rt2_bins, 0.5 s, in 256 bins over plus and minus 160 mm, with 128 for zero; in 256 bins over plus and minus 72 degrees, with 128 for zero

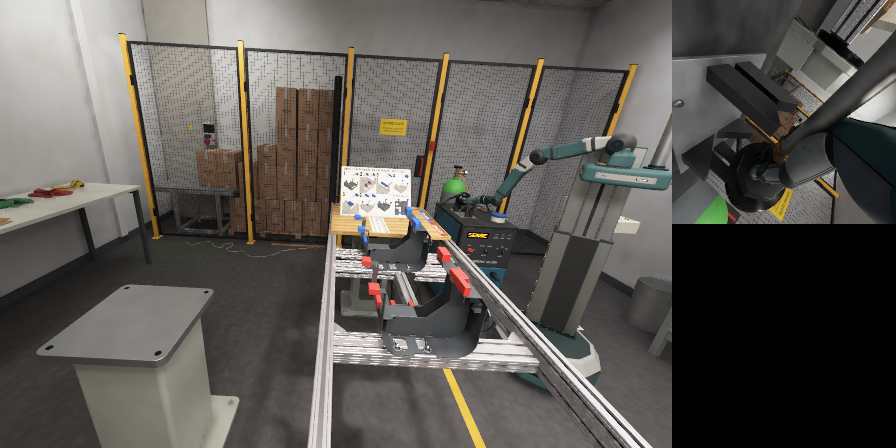R -201 -683 33, -82 -56 -14, 57 -81 -11, 34, tips 36 19 126, 24 72 129, 2 64 128. Base. Camera 2026 -226 517, -75 -56 -34, -61 79 5

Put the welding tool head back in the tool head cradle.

0 128 128 113 129 123 127 203 128 128 128 128 128 128 128 128 128 128 128 128
